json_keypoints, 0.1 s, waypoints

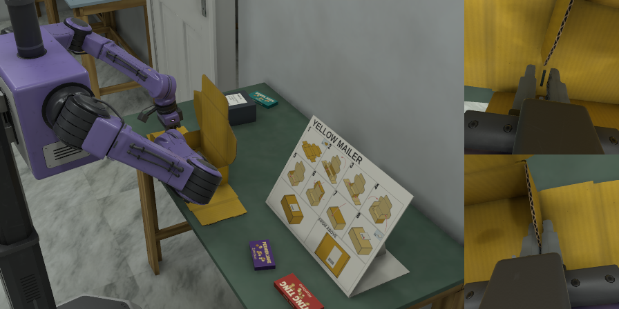R 469 -85 23, 55 -8 -83, -14 -99 0, 6. L 468 154 47, 7 -6 -100, -14 -99 5, 18. Base. Camera -231 -1333 1091, 44 70 -56, 84 -54 -1
{"right": {"points": [402.7, -75.9, 122.9, 470.5, -72.2, 23.1, 466.9, -98.3, 23.2]}, "left": {"points": [459.2, 160.8, 166.6, 465.4, 134.8, 48.1, 470.8, 172.5, 46.3]}, "base": [0.0, 0.0, 0.000]}

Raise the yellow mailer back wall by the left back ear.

{"right": {"points": [403.0, -77.9, 117.8, 470.3, -76.9, 18.0, 467.6, -96.7, 18.0]}, "left": {"points": [465.6, 164.8, 167.5, 463.3, 137.5, 49.1, 468.6, 175.1, 46.5]}}
